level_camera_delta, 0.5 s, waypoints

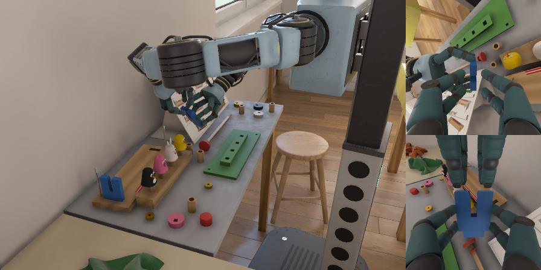R -41 488 1052, -64 57 -52, -63 1 78, 52, tips 19 -33 130, 19 35 131, -19 35 131, -19 -34 131. L -78 434 1022, 45 82 35, -64 57 -52, 26, tips 19 21 131, 19 -21 131, -19 -21 131, -19 21 131. Base. Camera 631, -1 47 88, 100 3 0

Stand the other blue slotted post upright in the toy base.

R500500500500500500486t500539484i500443467m500444468r500555468 L514529514500500500501t500501500i500500500r500500500 B500500500
